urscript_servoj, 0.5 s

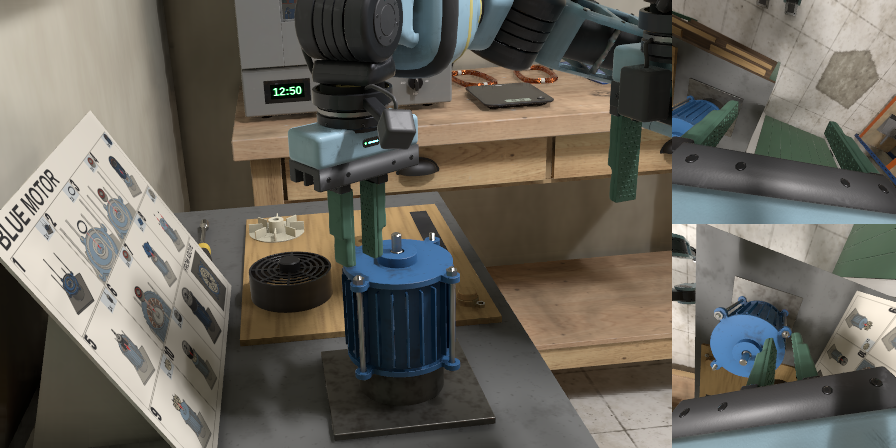R joints 140 -3 -108 40 117 -94 112, 632 -27 187, 1 0 -100, 95 33 1, 21. L joints 143 36 -82 106 115 -105 76, 431 144 251, 0 0 -100, 0 100 0, 110. Torso joints 378. Base. Camera 837 624 479, -25 -90 -36, -95 29 -6
servoj([2.4406, -0.0542, -1.8763, 0.6953, 2.0381, -1.6469, 1.9496]) # right
rq_move(206) # right
servoj([2.4890, 0.6220, -1.4254, 1.8587, 2.0134, -1.8294, 1.3204]) # left
rq_move(0) # left
set_torso([0.378])
set_base([0.000, 0.000, 0.0000])

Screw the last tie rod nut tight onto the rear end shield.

servoj([2.6074, 0.2682, -1.8576, 1.2763, 2.0928, -1.6001, 2.1460]) # right
servoj([2.4881, 0.6230, -1.4255, 1.8606, 2.0133, -1.8286, 1.3209]) # left
